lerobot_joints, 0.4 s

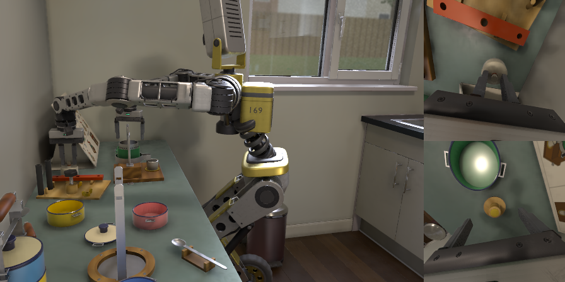R joints 91 39 -99 87 -88 82 -48, 499 -197 74, 0 0 -100, 100 9 0, 101. L joints 94 12 -117 44 -68 75 140, 601 152 55, 0 0 -100, 93 37 0, 28. Torso joints 241. Base. Camera -85 1312 465, 13 -96 -25, -99 -14 3
{"right_j1.pos": 91.4, "right_j2.pos": 39.2, "right_j3.pos": -99.4, "right_j4.pos": 87.3, "right_j5.pos": -88.4, "right_j6.pos": 81.6, "right_j7.pos": -47.5, "right_grip.pos": 92, "left_j1.pos": 93.7, "left_j2.pos": 12.1, "left_j3.pos": -117.1, "left_j4.pos": 43.8, "left_j5.pos": -67.9, "left_j6.pos": 74.8, "left_j7.pos": 139.6, "left_grip.pos": 25, "t1.pos": 240.8, "forward.pos": 0.0, "left.pos": 0.0, "turn_left.pos": 0.0}

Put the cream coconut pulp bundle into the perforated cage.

{"right_j1.pos": 91.4, "right_j2.pos": 39.2, "right_j3.pos": -99.4, "right_j4.pos": 87.3, "right_j5.pos": -88.4, "right_j6.pos": 81.6, "right_j7.pos": -47.5, "right_grip.pos": 92, "left_j1.pos": 93.7, "left_j2.pos": 12.1, "left_j3.pos": -117.1, "left_j4.pos": 43.8, "left_j5.pos": -67.9, "left_j6.pos": 74.8, "left_j7.pos": 139.6, "left_grip.pos": 20, "t1.pos": 240.8, "forward.pos": 0.0, "left.pos": 0.0, "turn_left.pos": 0.0}
